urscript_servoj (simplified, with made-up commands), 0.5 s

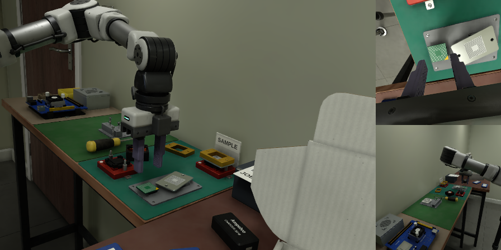R joints 13 109 91 114 73 81 -10, 383 -419 69, 0 1 -100, 90 -43 0, 38. Torso joints 590. Camera -173 -714 359, 89 34 -30, 39 -92 9
servoj([0.2252, 1.9101, 1.5946, 1.9958, 1.2665, 1.4190, -0.1756])
rq_move(167)
set_torso([0.590])

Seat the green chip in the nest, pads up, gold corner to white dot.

servoj([0.2918, 1.8920, 1.6243, 1.9448, 1.2837, 1.4064, -0.1869])
